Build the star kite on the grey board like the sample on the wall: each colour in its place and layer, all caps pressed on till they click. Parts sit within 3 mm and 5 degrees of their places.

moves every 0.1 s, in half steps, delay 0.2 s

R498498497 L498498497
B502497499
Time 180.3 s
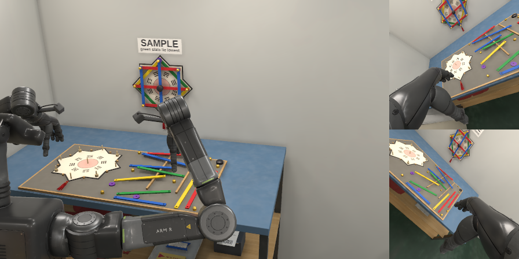C523 R484648528500600500512500599096t515488623i521606624m504606625r487607622l472604602e509662468 L376654570500600500488500401096t515512623i521394624m504394625r487393622l472396602e301639551

B507489495
R500498500 B514478490
L507500502 B521466485
B526457481
B530451478
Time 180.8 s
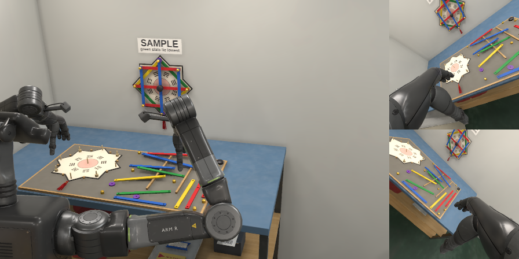C523 R490648528500600500514500599096t515488623i521606624m504606625r487607622l472604602e514662468 L384653573500600500486500401096t515512623i521394624m504394625r487393622l472396602e308639555

L502498499 B532447476
B533445475
B532446476
B530450478
B526456480
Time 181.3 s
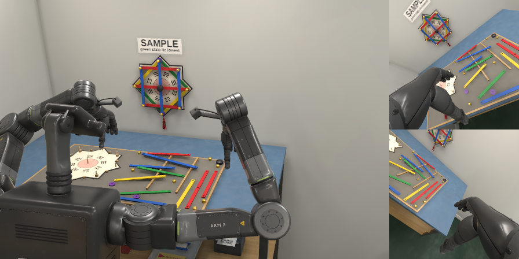C523 R531649530499600500524501597096t515488623i521606624m504606625r487607622l472604602e550662467 L429654585500600500476500403096t515512623i521394624m504394625r487393622l472396602e353639575

B522464484
B516474489
B509486494
hold
hold
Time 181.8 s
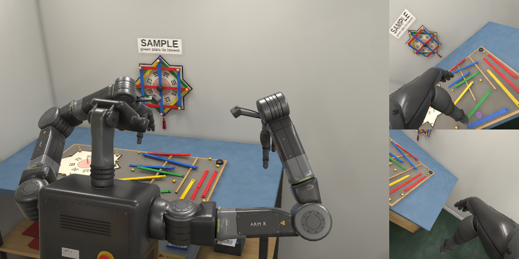C523 R554649529499600500529501596096t515488623i521606624m504606625r487607622l472604602e569662467 L455654589499600500471500404096t515512623i521394624m504394625r487393622l472396602e377639583

hold
hold
hold
hold
hold
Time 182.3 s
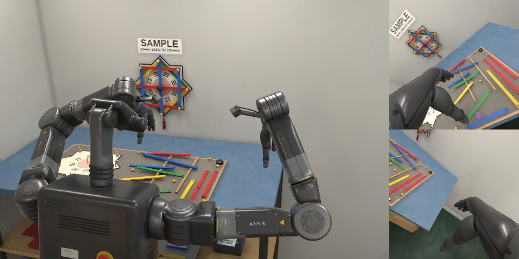C523 R553648529499600500529501596096t515488623i521606624m504606625r487607622l472604602e569662466 L454654589500600500471500404096t515512623i521394624m504394625r487393622l472396602e377639583

hold
hold
hold
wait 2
Li501500500r500507501l500501500
Li502500500m501500500r500533498l502518507
